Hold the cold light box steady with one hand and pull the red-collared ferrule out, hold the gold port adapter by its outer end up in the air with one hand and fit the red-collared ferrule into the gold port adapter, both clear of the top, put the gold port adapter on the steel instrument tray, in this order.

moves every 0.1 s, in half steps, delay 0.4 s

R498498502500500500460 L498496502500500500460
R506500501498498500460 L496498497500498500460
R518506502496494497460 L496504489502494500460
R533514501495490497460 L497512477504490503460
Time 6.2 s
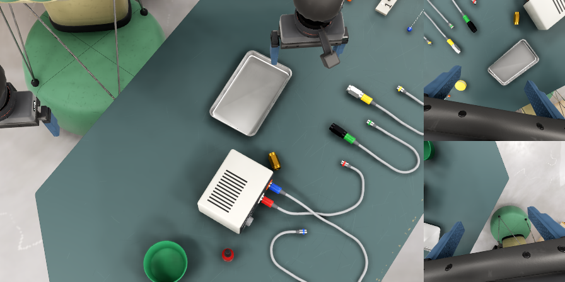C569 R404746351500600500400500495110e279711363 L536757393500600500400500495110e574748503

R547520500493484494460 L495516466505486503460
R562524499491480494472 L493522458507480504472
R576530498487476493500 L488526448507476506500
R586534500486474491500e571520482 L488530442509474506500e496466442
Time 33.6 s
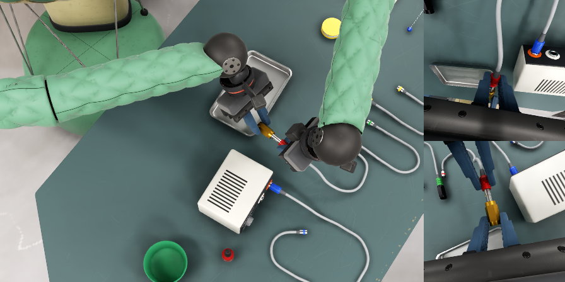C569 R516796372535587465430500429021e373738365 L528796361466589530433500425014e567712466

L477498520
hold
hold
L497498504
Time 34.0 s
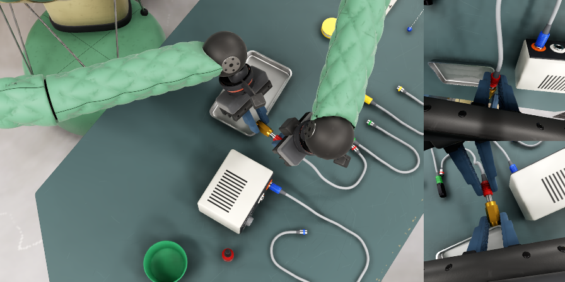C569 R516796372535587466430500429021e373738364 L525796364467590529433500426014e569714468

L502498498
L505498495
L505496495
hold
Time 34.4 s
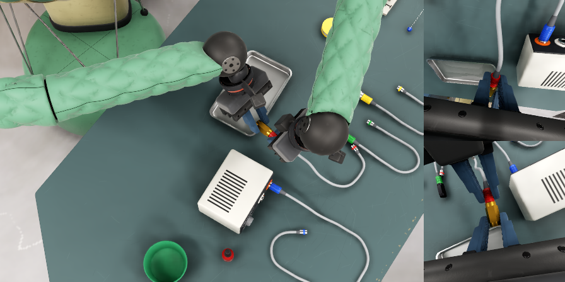C569 R516796372535587466430500429021e373738364 L523796366467590529433500426014e569715470

hold
L502494500
hold
hold
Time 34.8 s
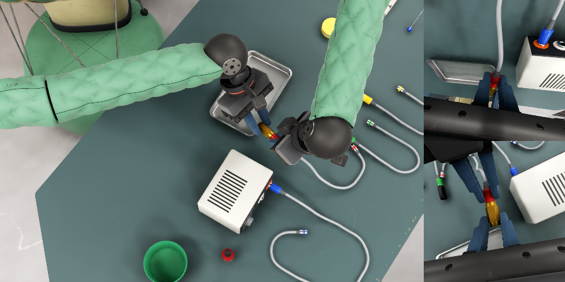C569 R517796371536587465430500429021e373738365 L524796364466589530433500425014e568714468

L500496502
L499496504498500498520
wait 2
L498496502
L498494502500500500500
L502484498
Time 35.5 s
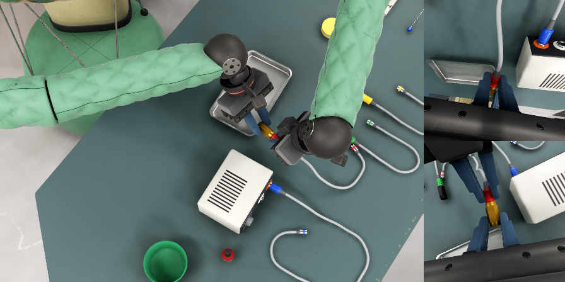C569 R517796371536587465430500429021e373738365 L524796365466589530433500426014e569714468

L507472495
L516458493
R497496505 L524448495
R493498515 L536442503
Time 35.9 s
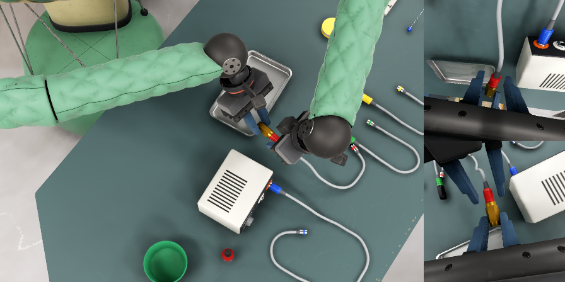C569 R516796371535587465430500429021e373738365 L524796365466589530433500425034e569714468

R490502529498500500500 L546442514
R484506548498500498500 L547452520
R478508565498500498500 L539462520
R473510578496500497500 L527472516
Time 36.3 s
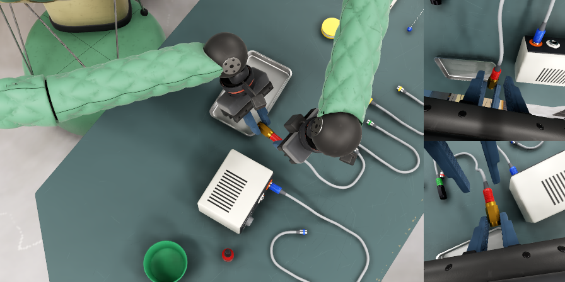C569 R516796372535587465430500429021e373738365 L527790363466589530433500425034e568712469

R471514588496502497500 L518480512
R471518590496502497500e513520505
R472522584498502498500e517524508 Le499502487
R479530563498500498500
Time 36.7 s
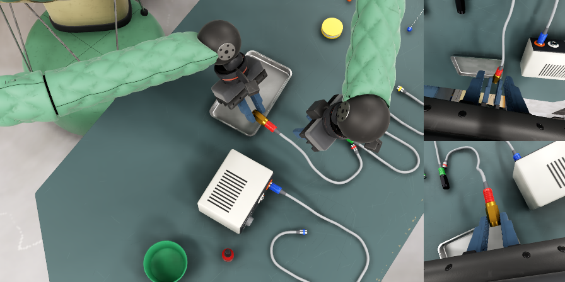C569 R513798381536586464430500429021e373738364 L538778366466589530433499425034e570715475

R485538542
R494534521 L498494502
R496526509
R497514504
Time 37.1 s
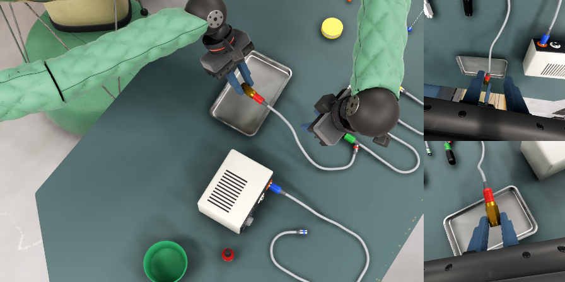C569 R508801398538584462429500430021e375739365 L540776367466589530433500425034e570716477

hold
hold
hold
R498508500
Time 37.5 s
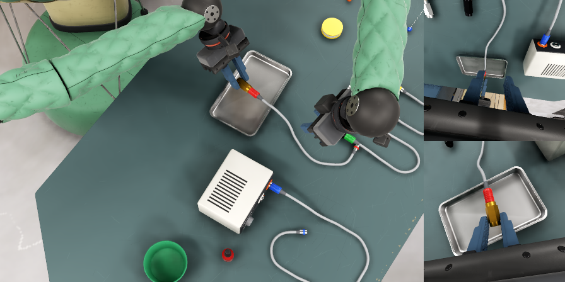C569 R506810406538584461429500430021e376743366 L540776367466589530433500425034e570716477

R498518500
R498524500
R498524502
R500518502
R500514502
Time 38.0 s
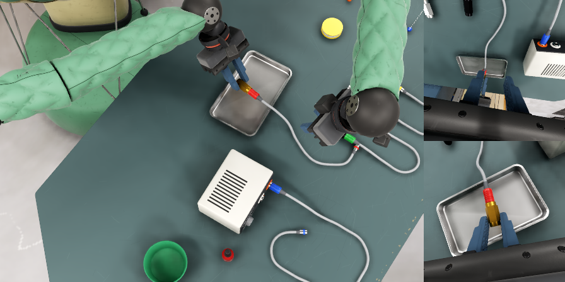C569 R506811406538584461429500430021e376744366 L540776367466589530433500425034e570716477

hold
hold
hold
R498498502500500500512
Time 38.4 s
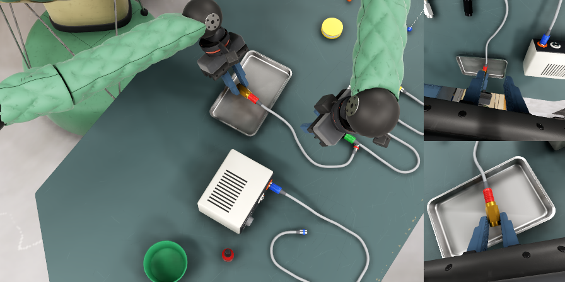C569 R506817405538584461429500430021e377746366 L540776367466589530433500425034e570716477

hold
hold
hold
R495490505
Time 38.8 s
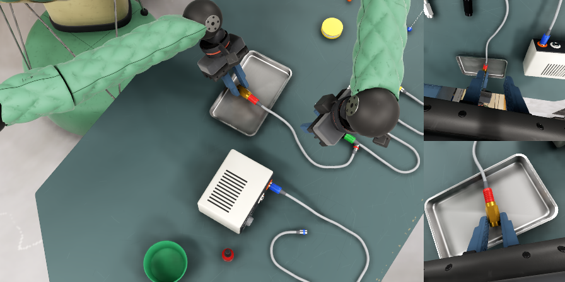C569 R506818405539584461429500430021e377747366 L540776367466589530433500425034e570716477

R490480508
R485466513e500496500
R482452519e496492497
R484438519
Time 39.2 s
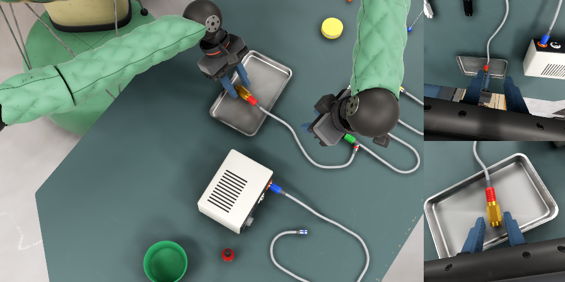C569 R506818405538584461429500430033e377747366 L540776367466589530433500425034e570716477

R487426514
R492426509
R494432507
R495446505
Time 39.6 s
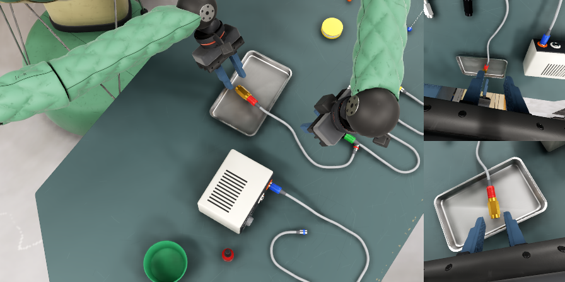C569 R503810408538584461429500430033e375744365 L540776367466589530433500425034e570716477

R495460503
R498478502
R498490502
hold
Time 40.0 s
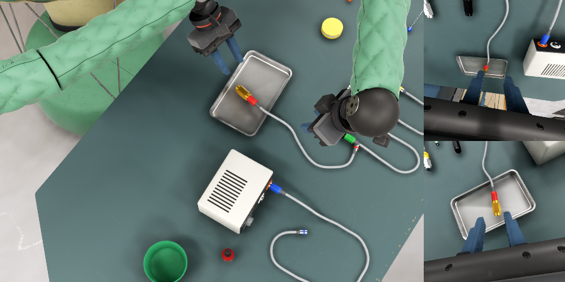C569 R501795410539584461429500429033e374736365 L540776367466589530433500425034e570716477

hold
hold
hold
hold
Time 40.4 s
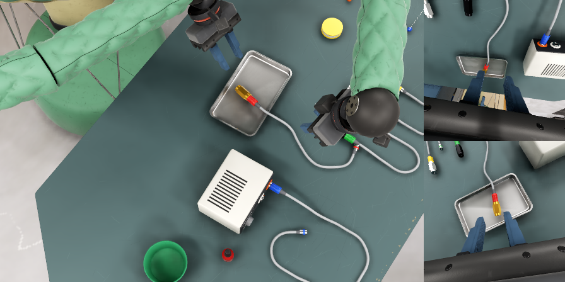C569 R501792410538584461429500430033e374733365 L540776367466589530433500425034e570716477

R500498502
hold
hold
hold
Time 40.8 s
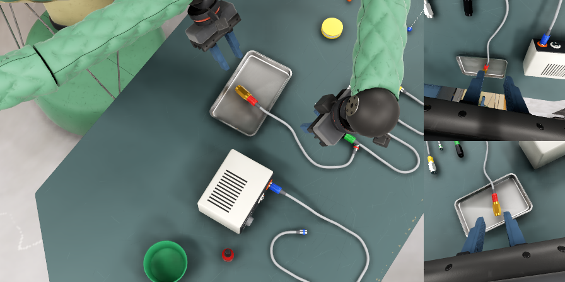C569 R501792410538584461429500430033e373733365 L540776367466589530433500425034e570716477

hold
hold
hold
hold
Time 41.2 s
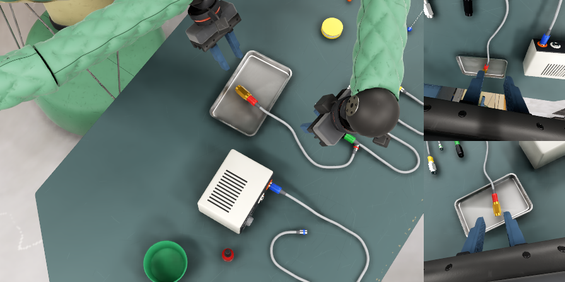C569 R501792410538584461429500430033e374733365 L540776367466589530433500425034e570716477

done
